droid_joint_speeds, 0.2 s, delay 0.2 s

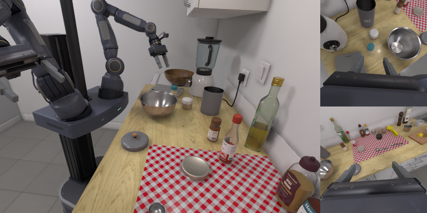R joints 31 -35 -19 123 33 49 108, 293 -401 281, 83 7 -55, 2 -100 -9, 110. L joints 35 -22 16 123 12 46 133, 356 279 214, 51 -19 -84, -31 -95 2, 57. Torso joints 542. Camera 719 -640 430, -34 83 -44, 92 40 5

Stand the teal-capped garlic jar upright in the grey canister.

[0.00, 0.00, 0.00, 0.00, 0.00, 0.00, 0.00, 0.00, -0.10, 0.96, 0.39, -0.45, -1.11, 0.14, 0.77, 0.48, 0.000]
